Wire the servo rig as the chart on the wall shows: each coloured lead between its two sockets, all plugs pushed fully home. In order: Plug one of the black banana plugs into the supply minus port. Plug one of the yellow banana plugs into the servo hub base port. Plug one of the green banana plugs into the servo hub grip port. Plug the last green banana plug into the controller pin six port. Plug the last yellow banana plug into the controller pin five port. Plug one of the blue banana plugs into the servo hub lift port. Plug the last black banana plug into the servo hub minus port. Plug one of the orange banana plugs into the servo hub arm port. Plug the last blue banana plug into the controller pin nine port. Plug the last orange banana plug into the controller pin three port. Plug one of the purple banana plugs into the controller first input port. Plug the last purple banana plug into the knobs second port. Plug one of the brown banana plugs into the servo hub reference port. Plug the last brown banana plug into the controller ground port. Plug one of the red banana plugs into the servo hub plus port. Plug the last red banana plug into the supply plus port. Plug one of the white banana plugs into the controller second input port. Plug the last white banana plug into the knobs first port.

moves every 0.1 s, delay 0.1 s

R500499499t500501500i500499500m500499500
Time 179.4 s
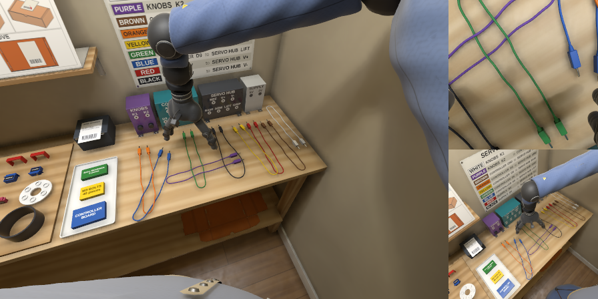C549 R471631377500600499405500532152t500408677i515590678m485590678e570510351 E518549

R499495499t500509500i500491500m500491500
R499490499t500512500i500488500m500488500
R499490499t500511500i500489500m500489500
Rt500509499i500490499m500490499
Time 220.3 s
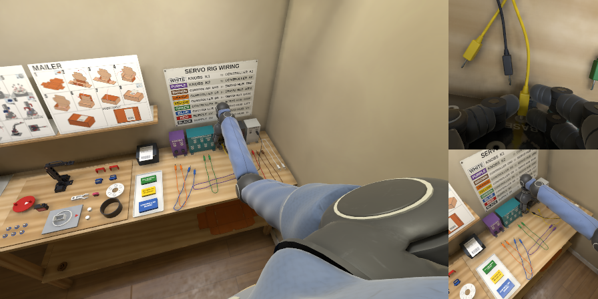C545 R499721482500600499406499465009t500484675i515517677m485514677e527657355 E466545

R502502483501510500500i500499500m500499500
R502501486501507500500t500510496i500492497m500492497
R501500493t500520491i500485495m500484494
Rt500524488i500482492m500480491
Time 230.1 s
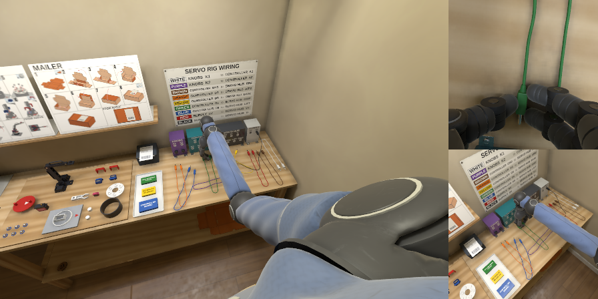C545 R479730464500600500405500469007t500483676i515513678m485512677e521667341 E466545

R512471502t500514494m500490496
R523467504
R531468507
R536472509
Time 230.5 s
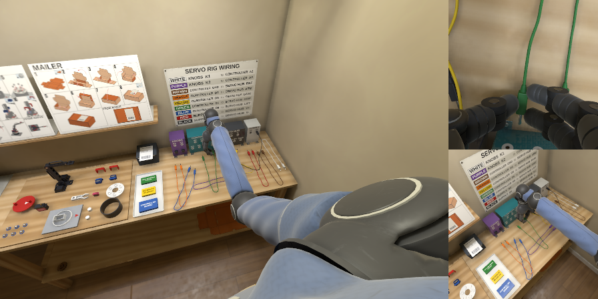C545 R486718466499600501405500469007t500483676i515513678m485512677e523667341 E466545

R542482513e518493514
R547492515
R549497516
R548497516
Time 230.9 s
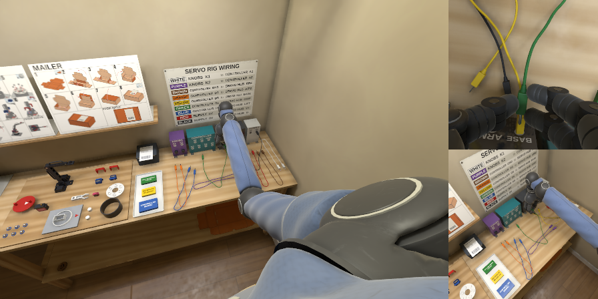C545 R505712472499600500405499469007t500483676i515513678m485512677e530666345 E466545

R549497515
R547499515
R539506516
R527514516
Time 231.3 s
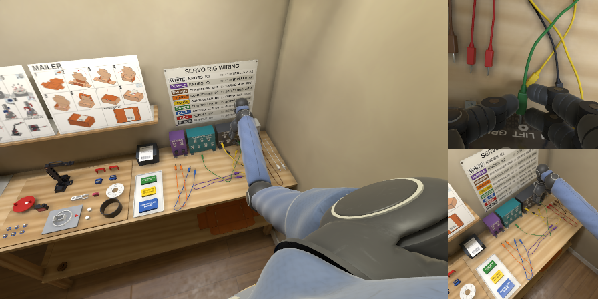C545 R526713480499600500405499469007t500483676i515513678m485512677e537663350 E466545

R513518513
R502516509
R498509504
R499501500
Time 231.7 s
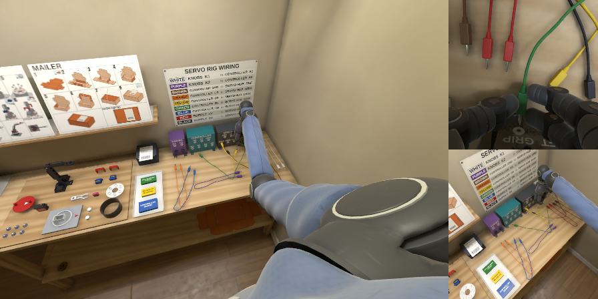C545 R531721486499600499405499469007t500483676i515513678m485512677e540659355 E466545

hold
hold
hold
hold
hold
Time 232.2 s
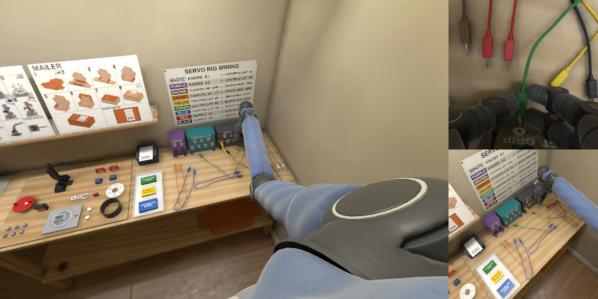C545 R531721486500600500405500469007t500483676i515513678m485512677e540659355 E466545

R498498503499500499500
R496498508498500499500
R497497508
R498497505
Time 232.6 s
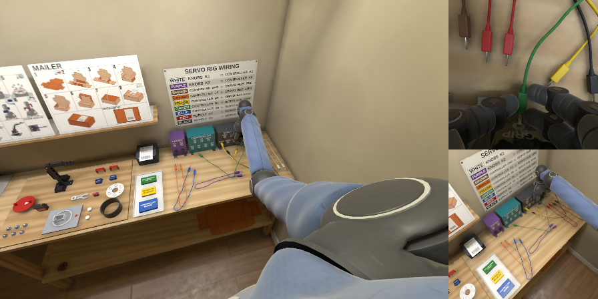C545 R530721488501600498405500469007t500483676i515513678m485512677e540656358 E466545

R498497502
hold
hold
R499498500
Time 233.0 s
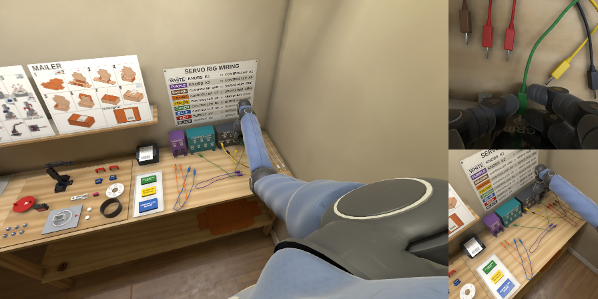C545 R530721489501600498405500469006t500483676i515513678m485512677e540654360 E466545

R499498501t500521491i500484493m500485494
R499498502t500526487i500479490m500481491
R499497504500496500500m500480491
R498497505500494500500t500526487
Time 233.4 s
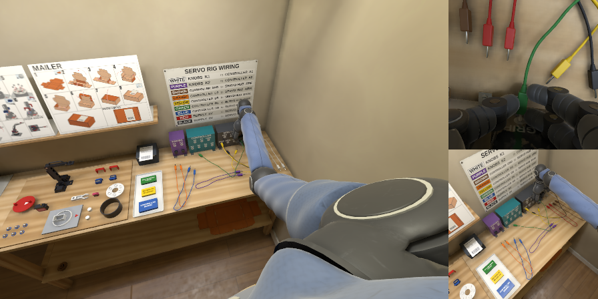C545 R530721490501600498405500468006t500484676i515513678m485512677e540654360 E466545

R498497504500496500500
Rt500520491i500484493m500485494
R499497501t500507497i500494498m500495498
R499497499t500499500i500501500m500501500
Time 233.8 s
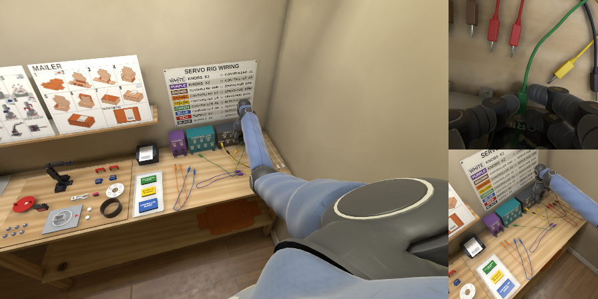C545 R530721491501600499407500463006t500484676i515513678m485512677e540654361 E466545

Rt500498500i500502500m500502500
R499498499
Rm500502500
R499498498500502500500
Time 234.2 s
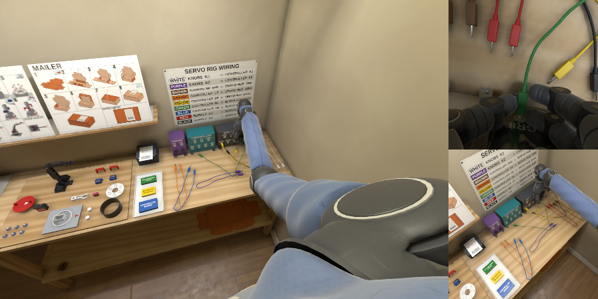C545 R530721490500600499407500463010t500481676i515515678m485513677e540654361 E466545

R501501490501507500500
R502503483501512500500t500503500i500496500m500502501
R502502486501509500500t500504500
R501499494t500499500i500496500
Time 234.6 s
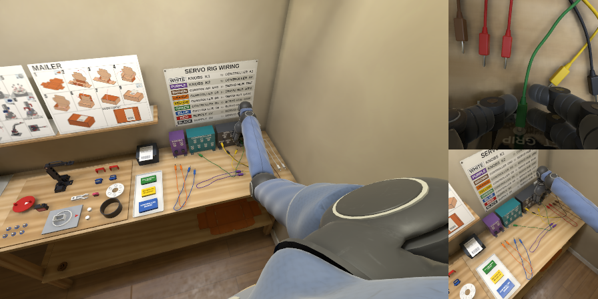C545 R531722486500600500403500474009t500482676i515514678m485515678e540658356 E466545

Ri500495500
hold
R500499499i500495500
Ri500495500
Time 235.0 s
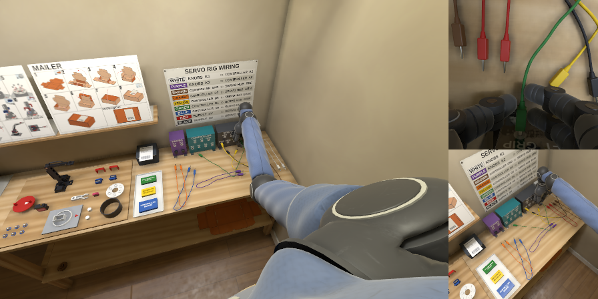C545 R531723486500600500403500475009t500481676i515509678m485516678e541659355 E466545

R500497499i500495500
R500497500i500495500
R499497502t500510497i500493496m500491497
R498497503t500520491i500485492m500483493
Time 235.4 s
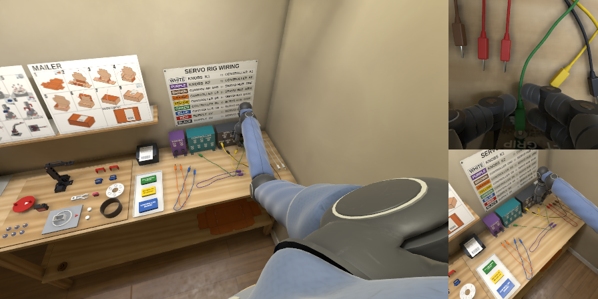C545 R531722486500600500403500475008t500481676i515506679m485515678e541659355 E466545

R498496504t500528486i500479488m500478490
R498496504
R497496505
R497496506
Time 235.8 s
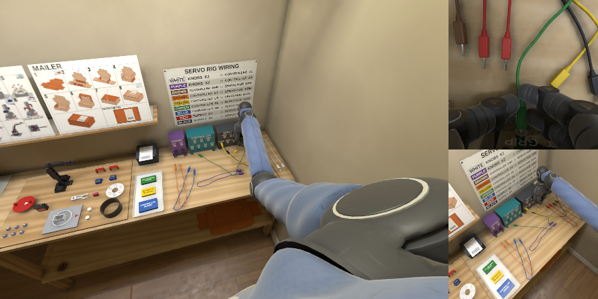C545 R531722487500600499403500475001t500484675i515503677m485513677e540658357 E466545

hold
hold
Rt500524488
hold
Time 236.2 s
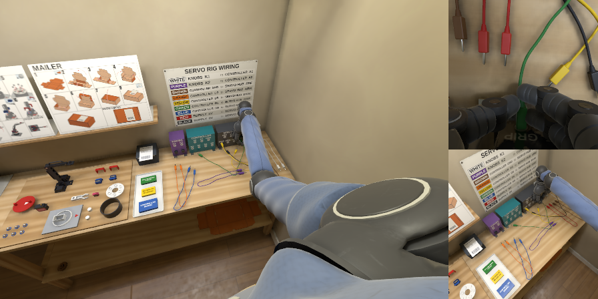C545 R530722488500600500403500475000t500485675i515502676m485513677e540656358 E466545

hold
R499498499
R500498498i500483491
R500498498t500517492i500491494m500486493
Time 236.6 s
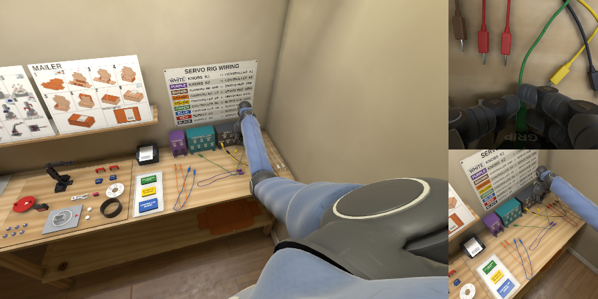C545 R531722488500600500403500475000t500485675i515502676m485513677e540657358 E466545

Rt500504498i500506499m500498498
Rt500495501i500516501m500506500
Rt500494502i500516501m500507501
R499498499t500493503i500514502m500506501
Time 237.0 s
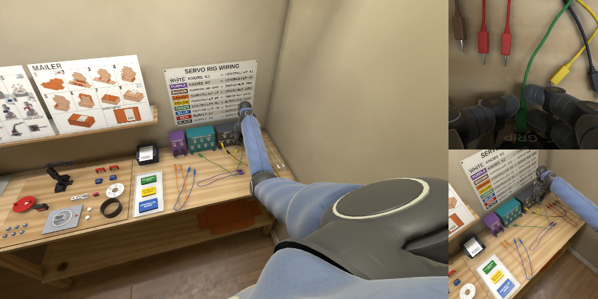C545 R531722488500600500403500475008t500483675i515512677m485516677e540657357 E466545

Rt500496502i500507501
Rt500499500i500501500m500501500
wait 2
R501496497i500499500
R501486493
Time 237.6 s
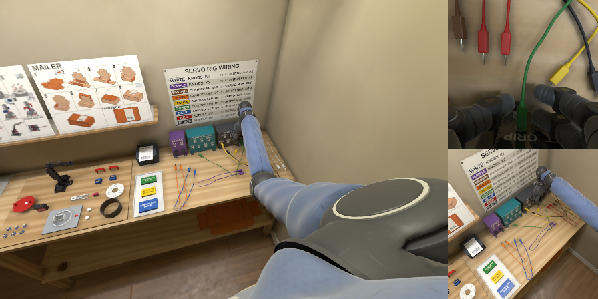C545 R531722488500600500403500475019t500479677i515520678m485520678e540657357 E466545

R499478489
R487477485501496500500
R474482483501492500500
R462491482502489500500
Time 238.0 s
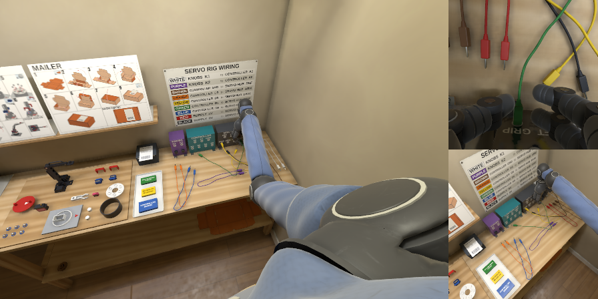C545 R529715484500600501404500472019t500479676i515520678m485520678e539660353 E466545

R456497484502487500500
R453500484502487500500
R454500484503487500500
R455500483503487500500
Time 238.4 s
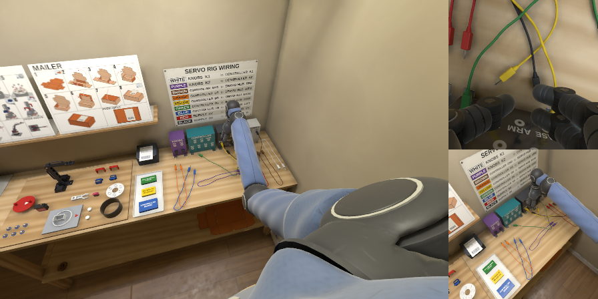C545 R510713477500600505411502455019t500479676i515520678m485520678e533665347 E466545

R455498484503487500500
R454498484502487500500
R454500484502487500500
R455500484503487501500
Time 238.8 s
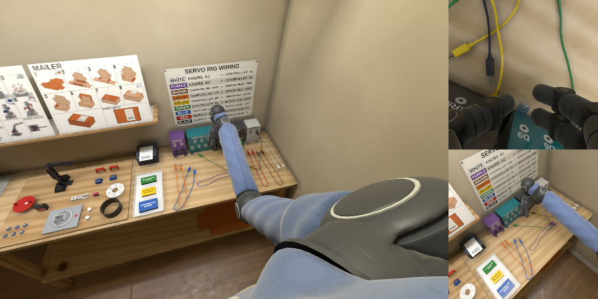C545 R490713471499600509421505438019t500479676i515520678m485520678e526668341 E466545

R458499485503488501500
R467498488502491500500
R477499491501494500500
R489499495
